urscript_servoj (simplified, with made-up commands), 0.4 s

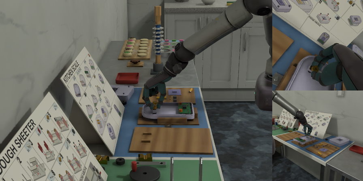R joints -71 51 -62 114 -77 -31 109, 514 197 58, -1 0 -100, 97 25 -1, 9, tips 15 34 124, 24 59 125, 6 58 124, -10 43 56, -22 42 51. Torso joints 638. Base. Camera 60 1636 641, 33 -89 -33, -94 -34 -2
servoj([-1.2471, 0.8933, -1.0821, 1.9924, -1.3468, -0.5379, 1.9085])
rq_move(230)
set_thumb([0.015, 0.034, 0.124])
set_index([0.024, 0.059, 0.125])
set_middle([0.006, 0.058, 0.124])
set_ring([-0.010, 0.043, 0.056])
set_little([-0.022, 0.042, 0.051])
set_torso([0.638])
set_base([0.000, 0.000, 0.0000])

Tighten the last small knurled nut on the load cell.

servoj([-1.2492, 0.8941, -1.0828, 1.9908, -1.3396, -0.5339, 1.8966])
rq_move(235)
set_middle([0.007, 0.059, 0.125])
set_ring([-0.010, 0.042, 0.057])
set_little([-0.022, 0.042, 0.052])
